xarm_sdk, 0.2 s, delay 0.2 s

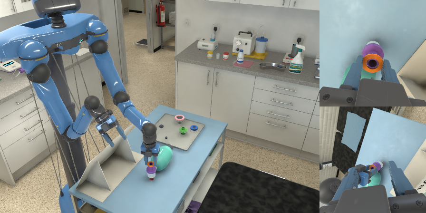R 537 -170 340, 57 6 -82, -65 -57 -50, 64. L 623 -25 125, 0 0 -100, -93 -36 0, 40. Base. Camera 1344 -976 1222, -48 70 -52, 83 55 -2
right.set_servo_cartesian([536.6, -169.6, 340.3, -148.4, -16.6, -58.8])
right.set_gripper_position(581)
left.set_servo_cartesian([623.1, -25.1, 125.3, -179.8, -0.2, -68.8])
left.set_gripper_position(362)
base.move(0.0, 0.0, 0.0)

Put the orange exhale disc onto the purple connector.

left.set_servo_cartesian([623.6, -25.2, 115.2, -179.8, -0.2, -68.8])
left.set_gripper_position(271)
